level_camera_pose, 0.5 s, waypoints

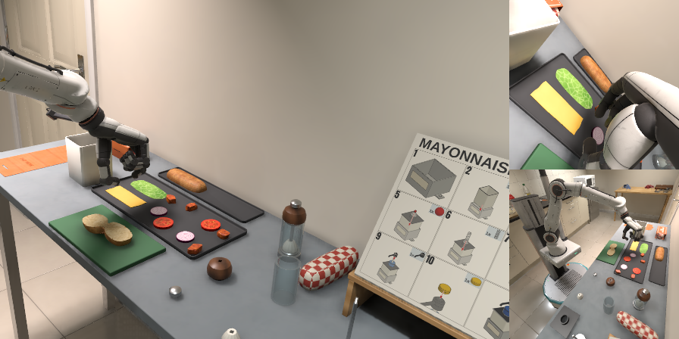R -296 553 1116, 18 97 -16, 62 1 78, 24, tips 23 34 156, 24 98 156, 9 62 104, -14 57 92, -30 55 83. Base. Camera 632, 3 40 92, 100 -8 0
R426638529518597484562501578024t500500500i500500500m500500500r500500500l500500500 B500500500

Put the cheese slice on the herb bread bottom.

R427640541523595479568500573027t501498498i500503500m500500501r500500501l500500501
